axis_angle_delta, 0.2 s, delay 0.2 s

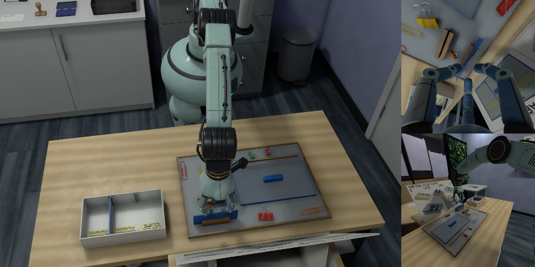R 565 -360 92, -1 0 -100, 92 -40 -1, 27, tips 0 -22 147, 19 10 146, -19 11 146. Base. Camera 1047 -711 982, -59 37 -72, 54 84 -1

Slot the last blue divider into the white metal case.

position: 0.1 0.1 -2.7; rotation: -0.94 -0.32 0.10 0.5; gripper: 2.8; thumb: 0.0 0.0 -0.1; index: 0.0 0.0 0.0; middle: 0.0 0.0 0.0
base: 0.0 0.0 0.0
